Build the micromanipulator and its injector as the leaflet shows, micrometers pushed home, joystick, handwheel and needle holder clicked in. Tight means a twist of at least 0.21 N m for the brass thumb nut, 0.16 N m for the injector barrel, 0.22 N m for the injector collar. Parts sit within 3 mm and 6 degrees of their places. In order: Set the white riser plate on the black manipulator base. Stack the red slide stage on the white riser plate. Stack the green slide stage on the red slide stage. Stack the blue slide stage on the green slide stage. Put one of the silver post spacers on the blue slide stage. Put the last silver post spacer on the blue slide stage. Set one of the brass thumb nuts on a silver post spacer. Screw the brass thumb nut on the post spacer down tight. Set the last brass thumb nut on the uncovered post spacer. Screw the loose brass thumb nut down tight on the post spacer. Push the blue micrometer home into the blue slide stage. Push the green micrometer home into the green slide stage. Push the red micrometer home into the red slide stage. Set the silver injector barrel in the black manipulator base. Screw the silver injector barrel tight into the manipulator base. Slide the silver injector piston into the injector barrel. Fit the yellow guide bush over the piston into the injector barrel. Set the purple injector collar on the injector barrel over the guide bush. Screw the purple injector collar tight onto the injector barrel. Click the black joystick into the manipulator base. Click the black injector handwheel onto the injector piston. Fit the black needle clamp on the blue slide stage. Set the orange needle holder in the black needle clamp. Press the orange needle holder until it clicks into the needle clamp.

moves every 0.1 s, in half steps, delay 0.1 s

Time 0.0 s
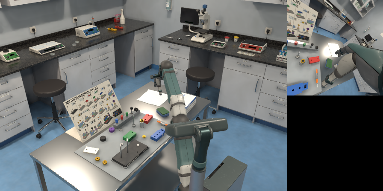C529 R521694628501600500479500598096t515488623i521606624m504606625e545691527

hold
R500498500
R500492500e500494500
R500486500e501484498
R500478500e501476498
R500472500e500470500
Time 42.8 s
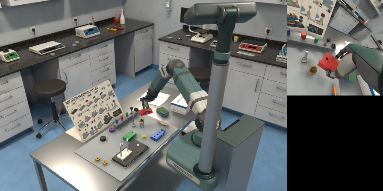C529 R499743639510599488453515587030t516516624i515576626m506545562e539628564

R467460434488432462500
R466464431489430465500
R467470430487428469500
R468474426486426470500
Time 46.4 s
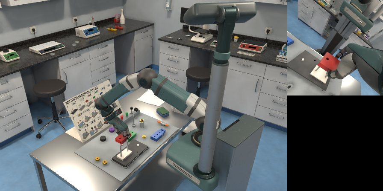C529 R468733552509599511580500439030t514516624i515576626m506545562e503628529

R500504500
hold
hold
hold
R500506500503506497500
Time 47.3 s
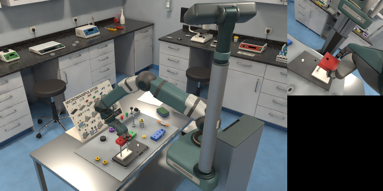C529 R468736552513598513576499436030t514516624i515576626m506545562e501632530

R502510501
hold
hold
R500498500
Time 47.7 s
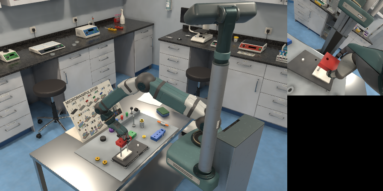C529 R469738552513598514576499435030t514516624i515576626m506545562e500633530

hold
R500500500
R502508501
R502518501
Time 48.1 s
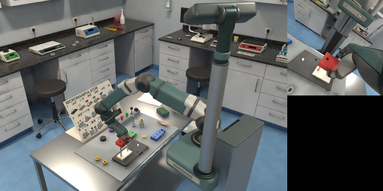C529 R469740552513598513576499435030t514516624i515576626m506545562e500633530

R502520501
R499514502
hold
R500500500
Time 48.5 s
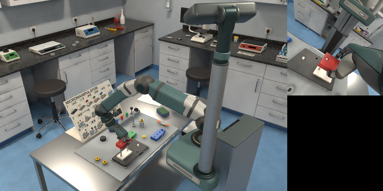C529 R469743553513598513576499435030t514516624i515576626m506545562e499636530

Rt501510499i501488498
hold
R500502500
R502522501499498502500
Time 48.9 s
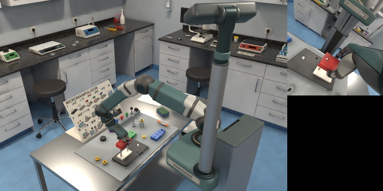C529 R469743553513598513576499436030t514516624i515576626m506545562e499636530

R502546501497496503500
R501558503497496503500
R499558502497496503500
R500550500
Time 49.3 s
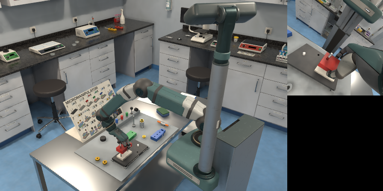C529 R469754553511599512578499438030t515516624i515576625m506545562e497644532

R500542500
R500530500
R500520500
hold
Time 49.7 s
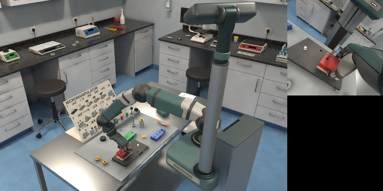C529 R469761553510599511579499438030t515516624i514576625m506545562e496649532

hold
hold
R499504497t501505499i501494499
Rt500499500i500499500
Rt500498500i500502500
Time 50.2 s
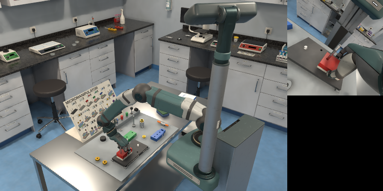C529 R469761553510599511579499438030t514516624i514576625m506545562e496649533

R499504497t500496500i500504500
Rt500491500i500510500m500499503
R499504497t501493500i501509500m500498507
Rt501496500i501505500m500498507
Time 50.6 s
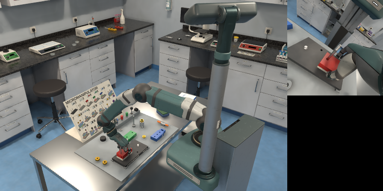C529 R469761553510599511579499438042t514508624i514586626m506544566e497649533

Rm500499507
R499484497m500500505
R499448497
R499416497m500500502
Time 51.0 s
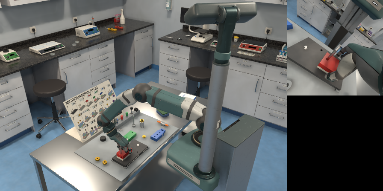C529 R469756553510599512579499438043t515507624i515587626m506543573e497645532

R501404498m500500501
R502406501503504499500
R502410505508510501500
R502426512520524504500
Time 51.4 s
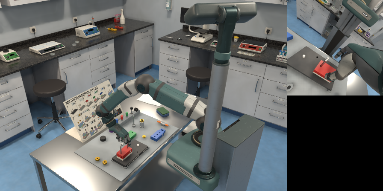C529 R469739553510599513577501437043t515507624i515587626m506543574e502630530

R503450519532540507500
R502474525538550512500
R503488529539556515500
R504496532538560514500
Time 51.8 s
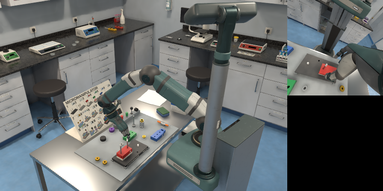C529 R469730559511593536551526418043t515507624i515587626m506543574e508620529

R502502536535562515500
R501506538532562516500
R501510539529562519500
R503512540526564520500
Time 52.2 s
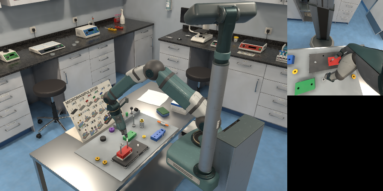C529 R470730567521584550507549413043t515507624i515587626m506543574e512616531

R503514540525566519500
R503516540522566520500
R501518544520566524500
R501520544520566526500
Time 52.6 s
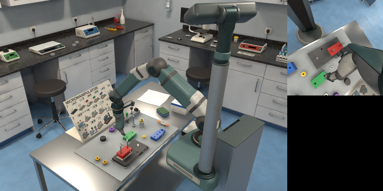C529 R471734576533580550460560431043t515507624i515587626m506543574e515614534

R503520545517568527500
R503522545514568528500
R503524545512568529500
R504526543510568533500
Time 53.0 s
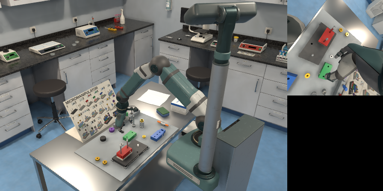C529 R472738583540582542426556462043t515507624i515587626m506543574e518614538

R505528544509568534500
R507528544507566535500
R508532543506566537500
R506534542504564541500
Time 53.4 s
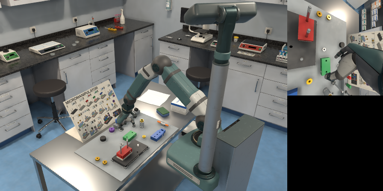C529 R473744592536589527407536507043t515507624i515587626m506543574e520616543

R509538541504562543500
R509544534502556542500
R510550528499548539500
R507548518499534528500
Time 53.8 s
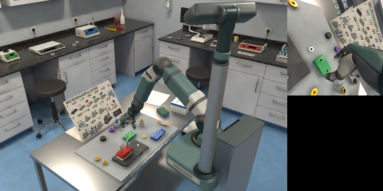C529 R474754600515598515414505551043t515507624i515587626m506543574e521623549

R503536508501516513500
R501522503
R500514500
R500508500500500500500
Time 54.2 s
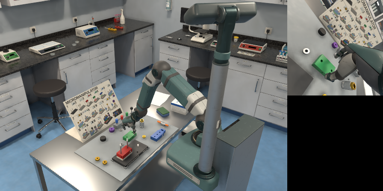C529 R474759601510598515418500557043t515507624i515587626m506543574e520627552

hold
hold
hold
R501520498
R501540498
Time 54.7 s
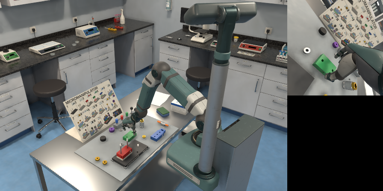C529 R474760601510598515418500557043t515507624i515587626m506543574e520629552

R501548498
R500538500
R500520500
hold
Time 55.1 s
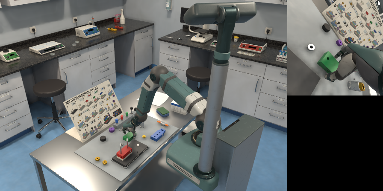C529 R474769601510598514418500557043t515507624i515587626m506543574e518635554

R500500500
hold
Rt500505500i500496500
hold
Rt500505500i500496500
